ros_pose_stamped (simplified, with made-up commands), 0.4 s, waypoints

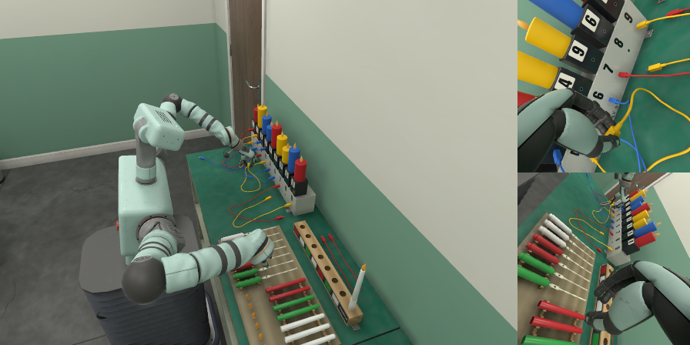R 380 -332 239, 18 -9 -98, 43 90 0, 21, tips 13 22 104, 20 56 105, 6 56 105. L 525 331 124, 7 18 -98, -93 38 1, 8, tips 13 -28 104, 20 -48 105, 6 -49 105. Base. Camera 143 -944 1076, 26 76 -60, 95 -32 0
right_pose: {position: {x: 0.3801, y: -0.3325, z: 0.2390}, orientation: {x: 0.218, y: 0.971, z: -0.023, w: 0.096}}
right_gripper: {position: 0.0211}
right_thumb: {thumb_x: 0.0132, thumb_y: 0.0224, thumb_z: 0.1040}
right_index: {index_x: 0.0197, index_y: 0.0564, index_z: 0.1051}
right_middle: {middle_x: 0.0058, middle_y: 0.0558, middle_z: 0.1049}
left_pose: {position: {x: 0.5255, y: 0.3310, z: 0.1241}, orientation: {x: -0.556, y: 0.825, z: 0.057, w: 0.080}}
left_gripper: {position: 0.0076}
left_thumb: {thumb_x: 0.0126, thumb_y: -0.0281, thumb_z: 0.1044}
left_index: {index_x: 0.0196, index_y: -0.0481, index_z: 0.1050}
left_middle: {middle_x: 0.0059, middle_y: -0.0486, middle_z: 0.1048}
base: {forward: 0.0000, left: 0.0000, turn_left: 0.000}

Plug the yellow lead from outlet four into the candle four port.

right_pose: {position: {x: 0.3803, y: -0.3325, z: 0.2389}, orientation: {x: 0.218, y: 0.971, z: -0.024, w: 0.096}}
right_thumb: {thumb_x: 0.0134, thumb_y: 0.0220, thumb_z: 0.1040}
right_index: {index_x: 0.0199, index_y: 0.0569, index_z: 0.1053}
right_middle: {middle_x: 0.0058, middle_y: 0.0557, middle_z: 0.1050}
left_pose: {position: {x: 0.5381, y: 0.3229, z: 0.1267}, orientation: {x: -0.436, y: 0.895, z: 0.042, w: 0.088}}
left_gripper: {position: 0.0000}
left_thumb: {thumb_x: 0.0145, thumb_y: -0.0410, thumb_z: 0.1004}
left_index: {index_x: 0.0186, index_y: -0.0421, index_z: 0.1030}
left_middle: {middle_x: 0.0049, middle_y: -0.0426, middle_z: 0.1018}
base: {forward: 0.0001, left: 0.0001, turn_left: 0.000}
